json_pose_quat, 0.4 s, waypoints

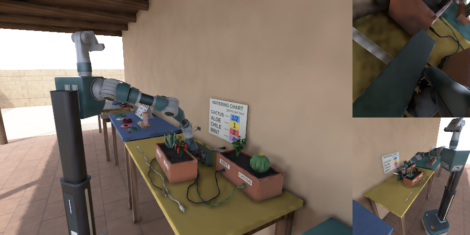R 489 -498 27, 19 17 -97, -64 -73 -25, 1, tips 17 35 105, 19 57 107, 6 45 62, -10 43 56, -22 42 51. Base. Camera -773 -872 626, 91 36 -23, 37 -93 -1
{"arm": {"position": [0.489, -0.498, 0.027], "rotation": [0.114, -0.927, 0.352, -0.062], "gripper": 0.001, "thumb": [0.017, 0.035, 0.105], "index": [0.019, 0.057, 0.107], "middle": [0.006, 0.045, 0.062], "ring": [-0.010, 0.043, 0.056], "little": [-0.022, 0.042, 0.051]}, "base": [0.000, 0.000, 0.000]}

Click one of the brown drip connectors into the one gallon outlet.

{"arm": {"position": [0.494, -0.504, 0.028], "rotation": [0.121, -0.932, 0.338, -0.048], "gripper": 0.000, "thumb": [0.019, 0.049, 0.097], "index": [0.021, 0.043, 0.099], "middle": [0.006, 0.045, 0.063], "little": [-0.021, 0.042, 0.050]}}
